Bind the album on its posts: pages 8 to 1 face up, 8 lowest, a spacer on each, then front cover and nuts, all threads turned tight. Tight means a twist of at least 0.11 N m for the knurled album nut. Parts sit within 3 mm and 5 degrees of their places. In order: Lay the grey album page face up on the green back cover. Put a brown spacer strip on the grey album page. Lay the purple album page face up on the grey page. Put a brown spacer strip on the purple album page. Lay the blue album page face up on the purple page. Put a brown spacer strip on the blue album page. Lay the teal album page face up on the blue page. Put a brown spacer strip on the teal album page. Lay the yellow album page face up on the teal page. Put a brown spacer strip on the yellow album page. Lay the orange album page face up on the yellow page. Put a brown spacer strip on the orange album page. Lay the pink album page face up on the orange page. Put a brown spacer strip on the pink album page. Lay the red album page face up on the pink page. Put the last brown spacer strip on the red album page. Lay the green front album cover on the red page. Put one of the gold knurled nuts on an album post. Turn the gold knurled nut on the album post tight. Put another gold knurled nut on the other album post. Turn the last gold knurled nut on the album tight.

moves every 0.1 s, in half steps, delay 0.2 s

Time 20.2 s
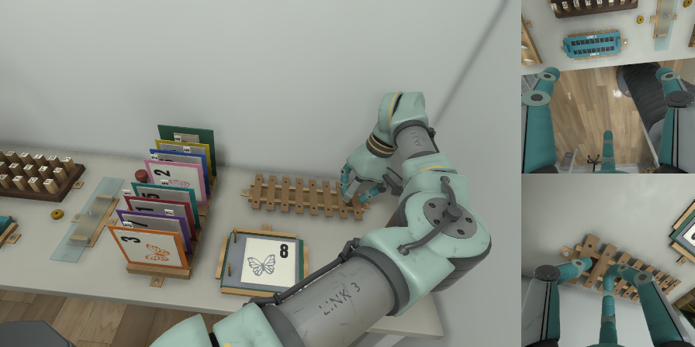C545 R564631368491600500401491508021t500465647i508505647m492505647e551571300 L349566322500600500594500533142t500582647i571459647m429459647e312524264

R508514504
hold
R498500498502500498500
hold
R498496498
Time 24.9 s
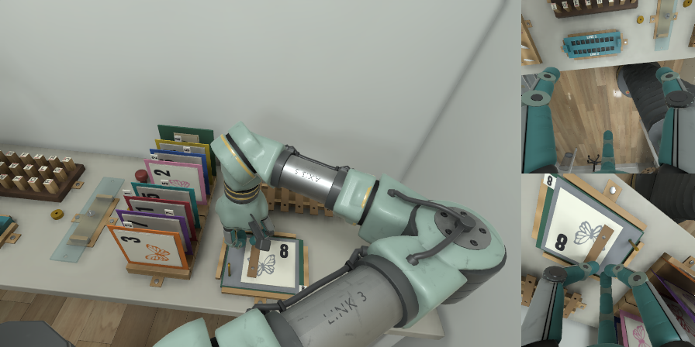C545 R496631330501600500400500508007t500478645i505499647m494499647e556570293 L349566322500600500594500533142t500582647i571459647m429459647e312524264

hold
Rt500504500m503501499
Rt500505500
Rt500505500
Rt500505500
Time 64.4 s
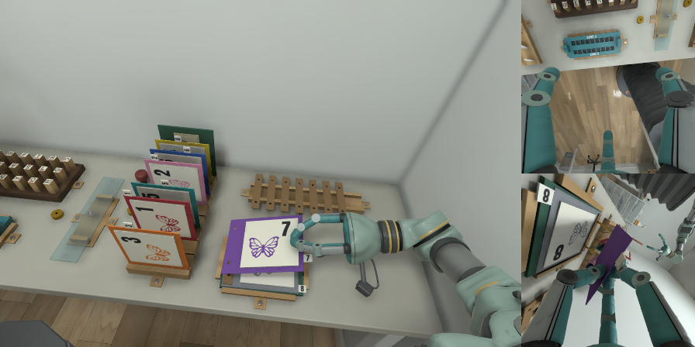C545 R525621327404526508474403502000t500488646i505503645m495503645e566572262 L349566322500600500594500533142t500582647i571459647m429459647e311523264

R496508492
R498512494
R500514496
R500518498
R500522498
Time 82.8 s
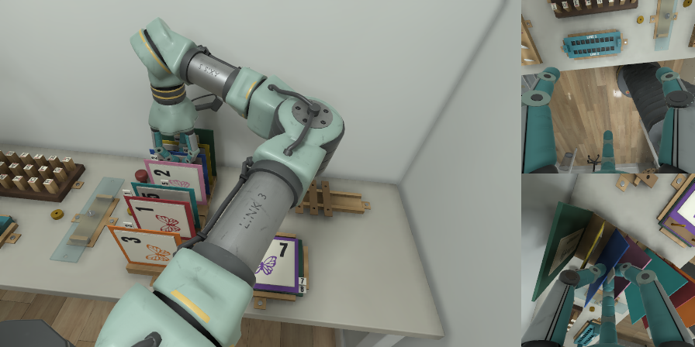C545 R463610370500600500492500400008t500487647i510506647m490506648e519561329 L349566321500600500594500533142t500582647i571459647m429459647e312523264

Rt500502499i498498498m502498499
Rt500513494i486491490m516490491
Rt500523486i474484478m527484479
R500494496t500529481i468481469m532481471
R500480496t500528481m530482472
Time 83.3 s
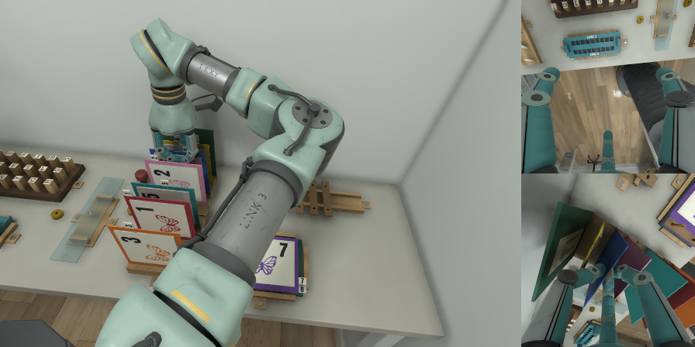C545 R463610370500600500492500400001t500489646i506504646m494504645e519561329 L349566322500600500594500533142t500582647i571459647m429459647e312523264

R500460496i470481471m530482472
R504432496500500502500
R514412495500500504500i470481470
R550418494501500514500
R590436490503500524500
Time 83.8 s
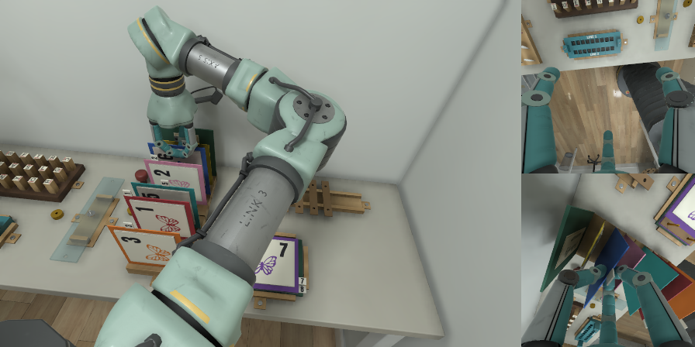C545 R463602369499600500492500400000t500490646i505504645m495504645e519557328 L349566322500600500594500533142t500582647i571459647m429459647e312523264

R626458489503500532500
R644472486504500538500
R650480485502500538500
R650482487502500540500
R648482486502502540500
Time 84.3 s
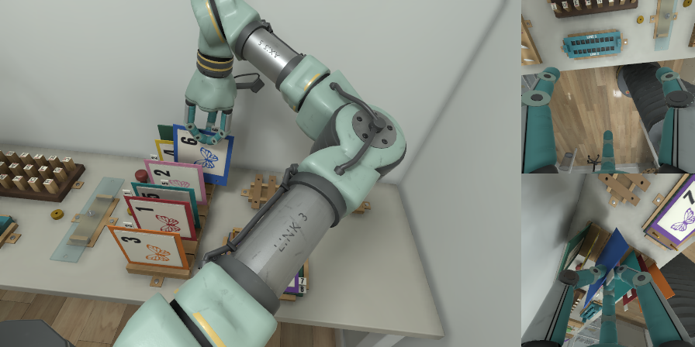C545 R485593368479598502492500400000t500490646i505504645m495504645e538558314 L349566321500600500594500533142t500582647i571459647m429459647e312523264

R644484486502504540500
R625490479494510536500
R601496474485516533500
R569504469475524529500
R547508466469528525500
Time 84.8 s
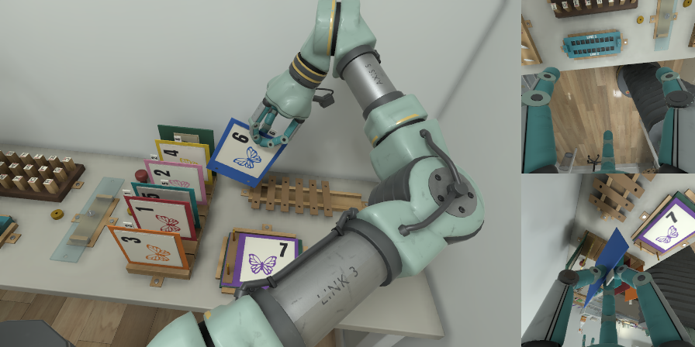C545 R510591365455589501488496401000t500490646i505504645m495504645e552562299 L349566321500600500594500533142t500582647i571459647m429459647e312523264

R532510465467530523500
R526510465465530522500
R524510465465530522500
R524512465465530522500
R524512465465530522500
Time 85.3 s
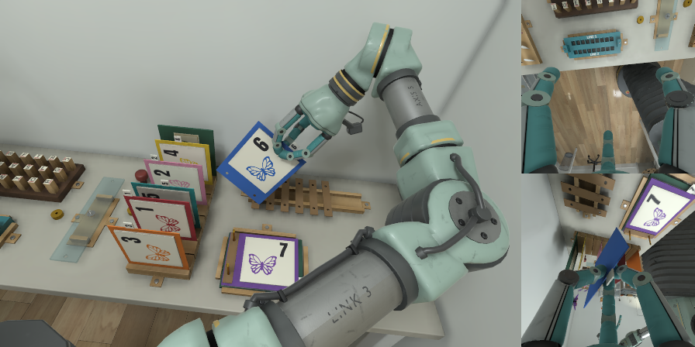C545 R518593358440580493472472408000t500490646i505504645m495504645e555564294 L349566322500600500594500533142t500582647i571459647m429459647e312523264

R524512463465530522500
R524512463465528522500
R524512463465528522500
R522516461465530524500
R518520459465530524500
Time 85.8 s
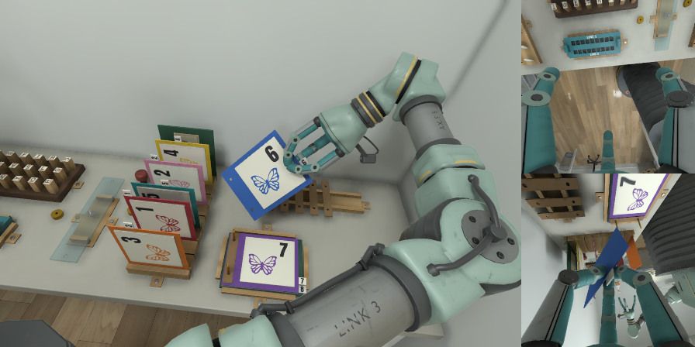C545 R522596351427568489462447425000t500490646i505504645m495504645e558566288 L349566322500600500594500533142t500582647i571459647m429459647e312523264

R514526455465530522500
R510530454465530522500
R508536450465530522500e520510449
R504540446465530522500e522510447
R502542444465530522500e518510445 Le504504504
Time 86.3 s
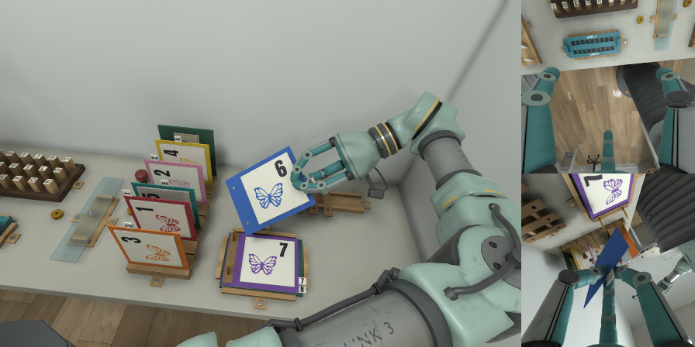C545 R525602343415552491459423451000t500490646i505504645m495504645e562567279 L349566322500600500594500533142t500582647i571459647m429459647e312523264

R502544444465530522500
R502544444465530524500
R499546442465530524500
R499546442465530522500
R500546444465530522500
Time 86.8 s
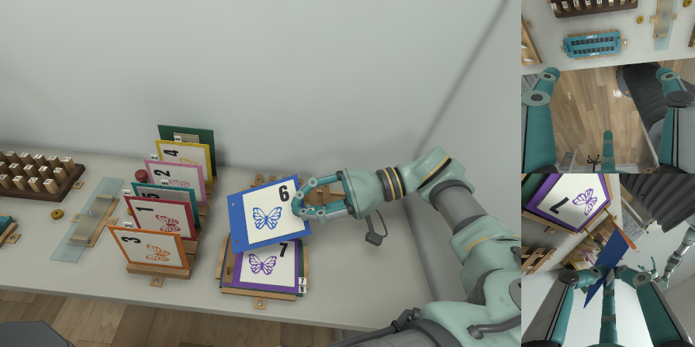C545 R525610333407538498464410476000t500490646i505504645m495504645e565569268 L349566321500600500594500533142t500582647i571459647m429459647e312524264

R500548448469526519500
R500550456475522515500e505508476 Le502500506
R499542470482514511500
R499530484
hold
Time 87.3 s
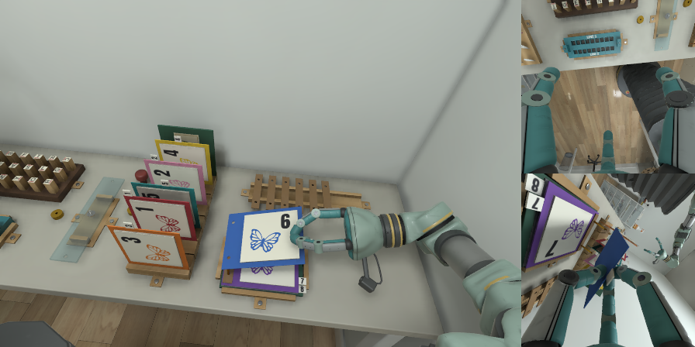C545 R525619325404527507473404500000t500490646i505504645m495504645e566569260 L349566321500600500594500533142t500582647i571459647m429459647e312524264

hold
hold
hold
hold
hold
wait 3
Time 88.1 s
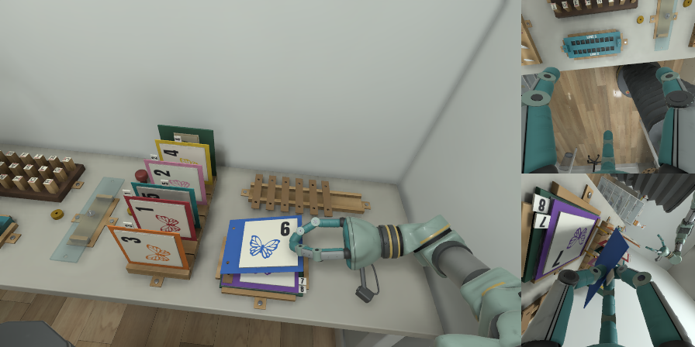C545 R525621324404526508475403502000t500490646i505504645m495504645e566569261 L349566322500600500594500533142t500582647i571459647m429459647e312524264

R498500496
R498504496500502500500
R498508496
R498510496
R500512496
R500514498
R500516498
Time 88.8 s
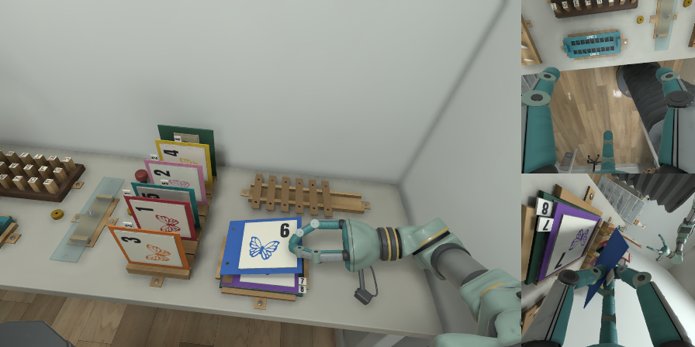C545 R525623324404526509475403503000t500490646i505504645m495504645e566570261 L349566322500600500594500533142t500582647i571459647m429459647e312524264

R500520498
R500526498
R500532498
R500534496
R500530498502502498500
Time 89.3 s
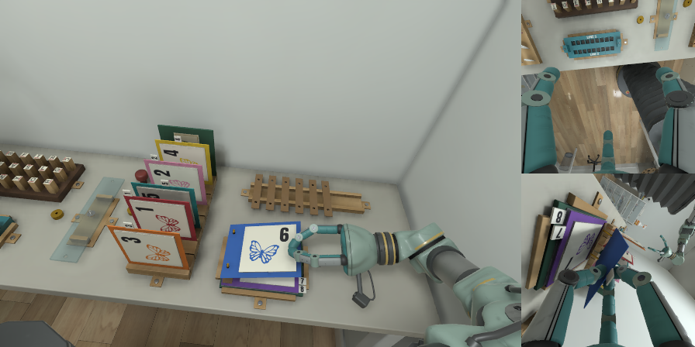C545 R525628324404525509475403503000t500490646i505504645m495504645e566570265 L349566322500600500594500533142t500582647i571459647m429459647e312524264

hold
hold
R498500496
hold
hold
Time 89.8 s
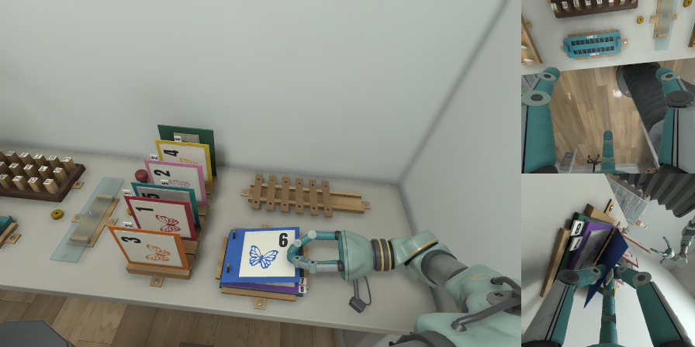C545 R525632324404526510474403502000t500490646i505504645m495504645e565571267 L349566321500600500594500533142t500582647i571459647m429459647e312524264

R500498498
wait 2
Rt500510493i486490490m513491491
Rt500490497i504501501m497501502
Ri503501501m497501502
Rt500490496
Rt500486499
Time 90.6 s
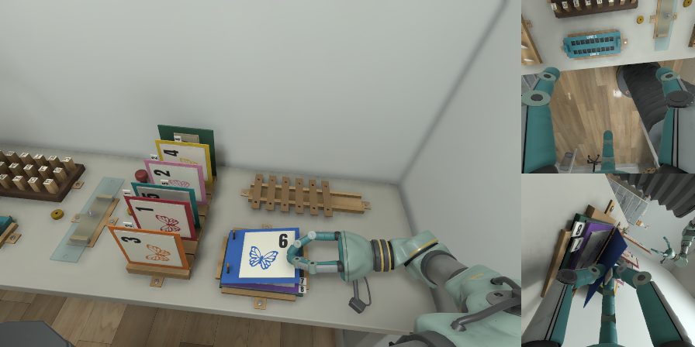C545 R525632324404526510474403502007t500482643i508504646m493504646e565571267 L349566322500600500594500533142t500582647i571459647m429459647e312524264

Rt500485502
Rt500490504
Rt500496503
Rt500500501
hold
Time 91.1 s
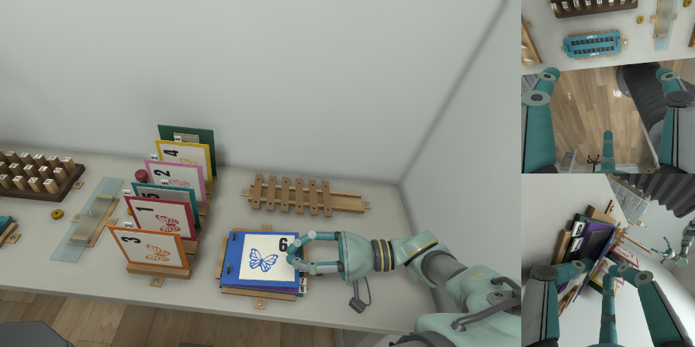C545 R525632324404526510474403502020t500465645i508505646m492505647e565571267 L349566322500600500594500533142t500582647i571459647m429459647e312524264

Rt500501500
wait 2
R508496498500500494500
R518496495497500488500
R536496494497500478500
R546492494497500468500
R546486500498500460500
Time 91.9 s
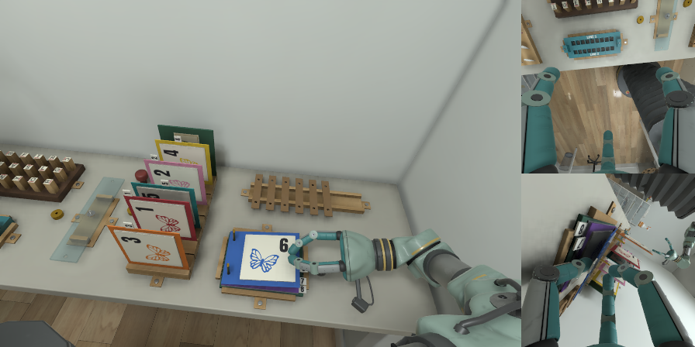C545 R527633324405531509469405503020t500466646i508505646m492505647e566570265 L349566322500600500594500533142t500582647i571459647m429459647e312524264

R534476507498500456500e506482464
R519468517498500452500t500499501
R507460526496500450500
R502462536496500450500
R504466546496500450500
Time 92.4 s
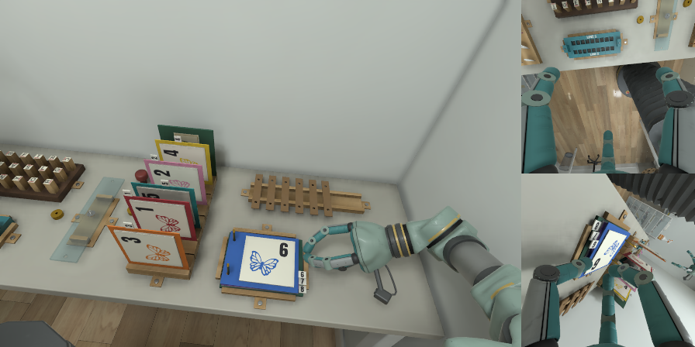C545 R534630325418557508443418505020t500465646i508505646m492505647e567566258 L349566321500600500594500533142t500582647i571459647m429459647e312524264

R511478564498500450500
R517488577498500450500
R522498589498500452500
R524504595496500452500
R524506597496500452500
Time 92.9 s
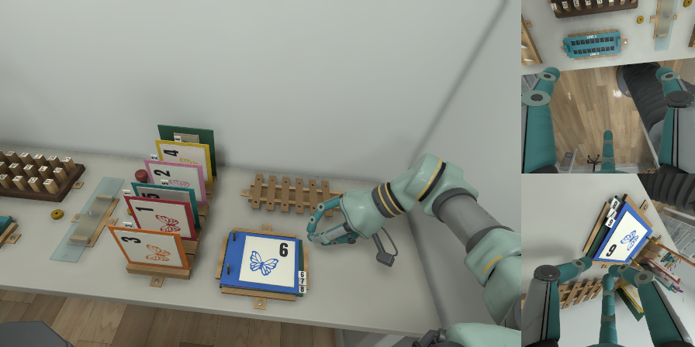C545 R537627338441581506419441507020t500465647i508505646m492505647e566563266 L349566322500600500594500533142t500582647i571459647m429459647e312524264

R524506597496502450500
R524506597498502450500
R524508597498500450500
R526508597498500450500
R526510595496500450500
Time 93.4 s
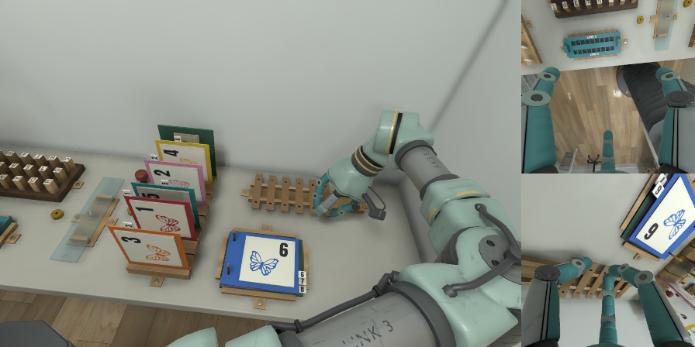C545 R543629357470595503405470508020t500465647i508505646m492505647e560568284 L349566322500600500594500533142t500582647i571459647m429459647e312524264

R522516583496500454500
R517522567498500462500
R512524542499500474500
R507520522
R504512506
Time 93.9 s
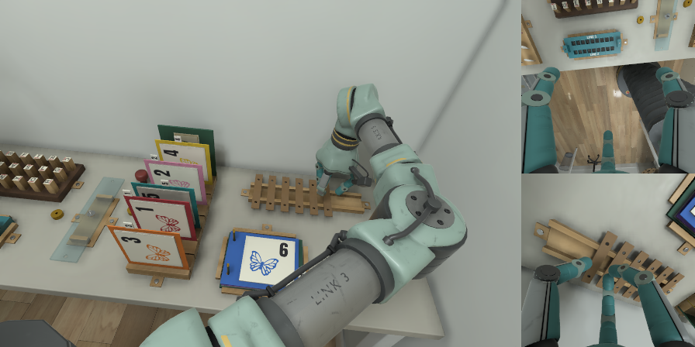C545 R549633373497600500400497509020t500465647i508505646m492505647e550573301 L349566322500600500594500533142t500582647i571459647m429459647e312524264

R500506500
hold
hold
hold
hold
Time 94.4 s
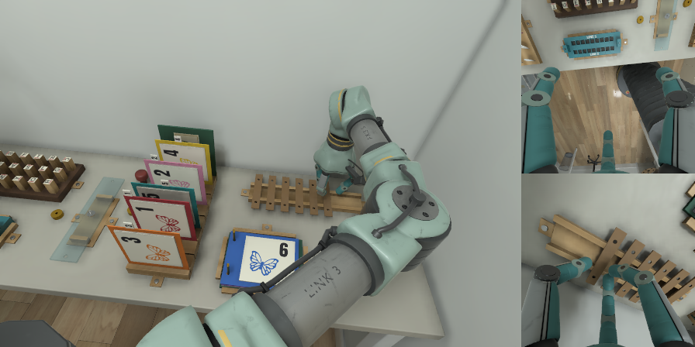C545 R549635374500600500400500509020t500465647i508505646m492505647e549574303 L349566322500600500594500533142t500582647i571459647m429459647e312524264

hold
R498502496
R500510496500498500500
R500518496
R500524496
R498526496500498500500
R498524496
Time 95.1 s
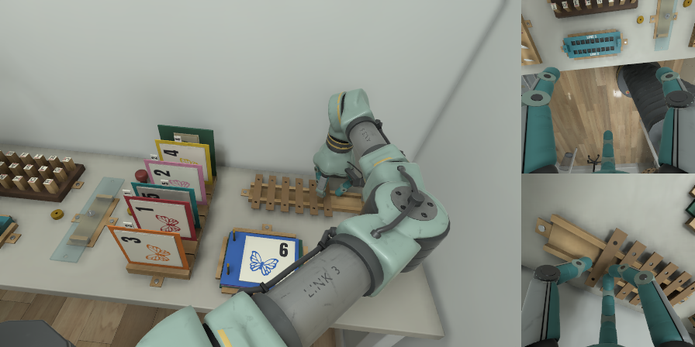C545 R549638374500600500400500508020t500465647i508505646m492505647e549575303 L349566322500600500594500533142t500582647i571459647m429459647e312524264

R498520498
R498514498
R500508498
hold
hold
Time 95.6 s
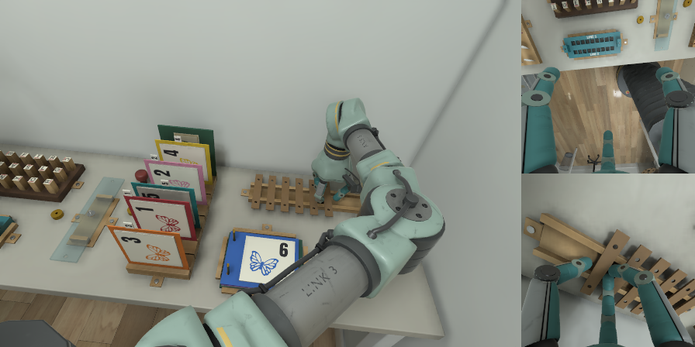C545 R549642374500600500400500507020t500465647i508505646m492505647e549576303 L349566322500600500594500533142t500582647i571459647m429459647e312524264

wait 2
Rt500505500i496498500m505497500
hold
Rt500505500i496497500
Rt500505500
R498492498t500503499i495498497m506497496
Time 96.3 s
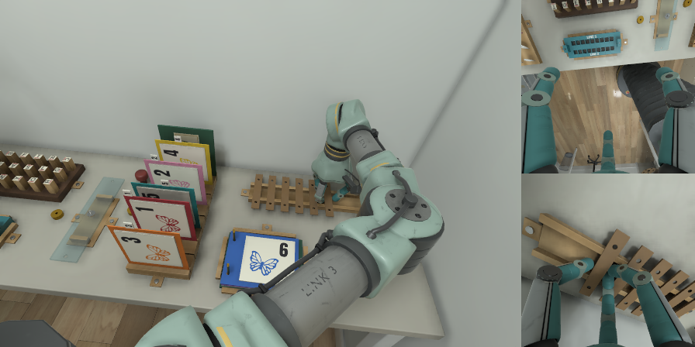C545 R549643374500600500400500507015t500469647i507504647m494503648e549576303 L349566322500600500594500533142t500582647i571459647m429459647e312524264

R498484496t500506498i491496495m510495494
R492468492i490495494m511494493
R483452485t500507498i490495494m511494494
R469436471
R450428456
